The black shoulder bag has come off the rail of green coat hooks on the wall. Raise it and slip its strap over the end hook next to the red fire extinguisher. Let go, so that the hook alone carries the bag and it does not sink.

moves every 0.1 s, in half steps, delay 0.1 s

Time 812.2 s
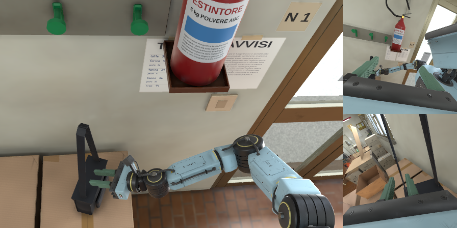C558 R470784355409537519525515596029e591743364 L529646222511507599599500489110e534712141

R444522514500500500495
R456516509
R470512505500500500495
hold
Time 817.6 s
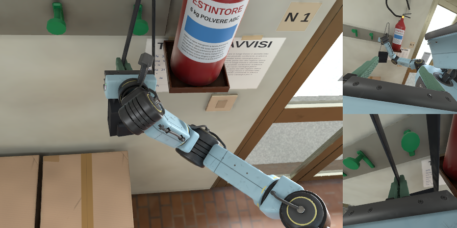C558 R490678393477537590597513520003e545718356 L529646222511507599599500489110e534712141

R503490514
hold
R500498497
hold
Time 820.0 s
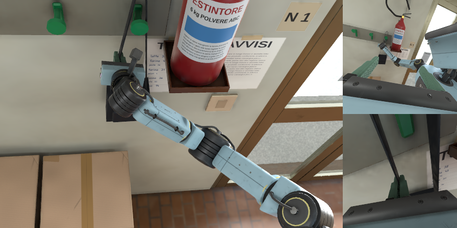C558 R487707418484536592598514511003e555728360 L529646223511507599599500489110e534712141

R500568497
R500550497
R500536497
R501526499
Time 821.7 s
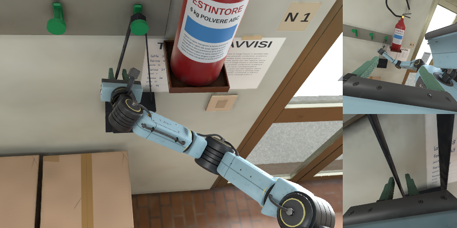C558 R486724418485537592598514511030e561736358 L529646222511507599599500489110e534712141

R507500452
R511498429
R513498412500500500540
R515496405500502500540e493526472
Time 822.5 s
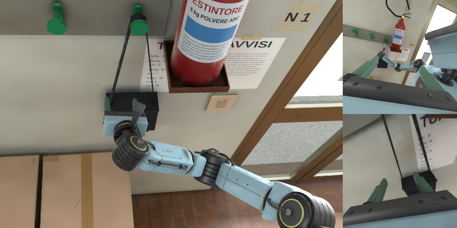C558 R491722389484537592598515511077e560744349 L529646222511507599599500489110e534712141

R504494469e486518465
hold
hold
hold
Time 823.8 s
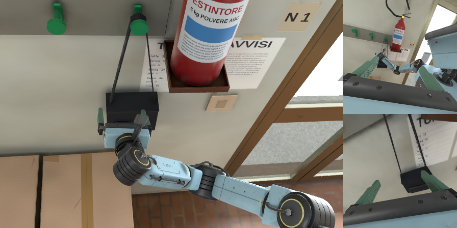C558 R492722381485537591598514511110e557748341 L529646222511507599599500489110e534712141

hold
hold
hold
hold
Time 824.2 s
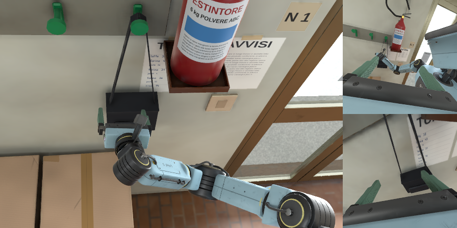C558 R492722381485537591598514511110e557748341 L529646222511507599599500489110e534712141

done
